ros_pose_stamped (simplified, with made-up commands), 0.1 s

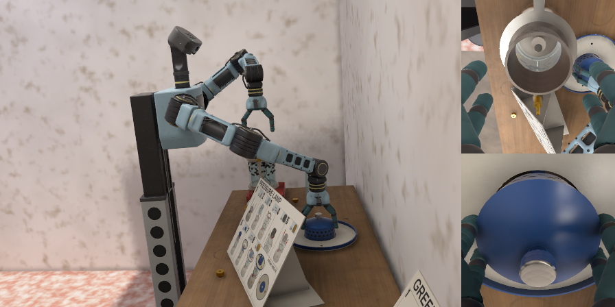R 546 -221 792, 0 0 -100, -100 9 0, 105, tips 19 -60 132, 19 61 132, -19 60 132, -19 -60 132. L 348 -52 1146, 0 0 -100, 100 -9 0, 95, tips 18 56 132, 19 -56 131, -19 -56 131, -19 56 131. Base. Camera 342 -1699 1414, -7 97 -21, 99 5 -9
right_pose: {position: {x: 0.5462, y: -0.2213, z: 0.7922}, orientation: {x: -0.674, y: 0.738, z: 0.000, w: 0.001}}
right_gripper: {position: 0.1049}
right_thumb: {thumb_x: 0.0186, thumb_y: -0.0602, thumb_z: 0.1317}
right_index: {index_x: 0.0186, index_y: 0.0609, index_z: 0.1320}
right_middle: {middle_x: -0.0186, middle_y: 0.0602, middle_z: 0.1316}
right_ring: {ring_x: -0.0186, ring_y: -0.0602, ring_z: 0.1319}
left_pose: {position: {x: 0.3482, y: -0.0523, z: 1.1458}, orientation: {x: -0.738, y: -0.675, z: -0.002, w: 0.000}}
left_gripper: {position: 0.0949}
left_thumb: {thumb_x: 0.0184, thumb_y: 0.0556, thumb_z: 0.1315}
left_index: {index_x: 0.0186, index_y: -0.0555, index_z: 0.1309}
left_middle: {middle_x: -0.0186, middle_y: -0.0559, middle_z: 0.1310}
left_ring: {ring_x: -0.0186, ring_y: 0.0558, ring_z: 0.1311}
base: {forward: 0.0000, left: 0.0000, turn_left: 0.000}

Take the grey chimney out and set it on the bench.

right_pose: {position: {x: 0.5459, y: -0.2212, z: 0.7898}, orientation: {x: -0.674, y: 0.738, z: 0.000, w: 0.000}}
right_gripper: {position: 0.1062}
right_thumb: {thumb_x: 0.0186, thumb_y: -0.0623, thumb_z: 0.1316}
right_index: {index_x: 0.0186, index_y: 0.0624, index_z: 0.1320}
right_middle: {middle_x: -0.0186, middle_y: 0.0623, middle_z: 0.1316}
right_ring: {ring_x: -0.0186, ring_y: -0.0623, ring_z: 0.1318}
left_pose: {position: {x: 0.3487, y: -0.0524, z: 1.1456}, orientation: {x: -0.738, y: -0.675, z: -0.001, w: 0.001}}
left_gripper: {position: 0.0950}
left_thumb: {thumb_x: 0.0185, thumb_y: 0.0558, thumb_z: 0.1315}
left_index: {index_x: 0.0186, index_y: -0.0554, index_z: 0.1311}
left_middle: {middle_x: -0.0186, middle_y: -0.0556, middle_z: 0.1308}
base: {forward: -0.0002, left: 0.0002, turn_left: 0.000}
